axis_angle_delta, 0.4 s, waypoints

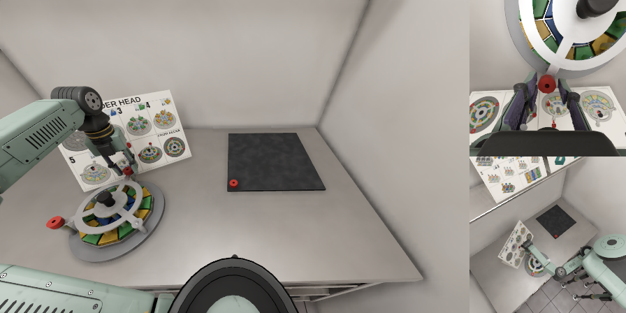R 624 372 101, 1 0 -100, -41 91 0, 38. Base. Camera 239 -2 510, 73 -2 -68, -2 -100 0

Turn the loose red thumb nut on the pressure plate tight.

position: 0.0 0.0 0.0; rotation: 0.00 0.00 1.00 48.5
base: 0.0 0.0 0.0
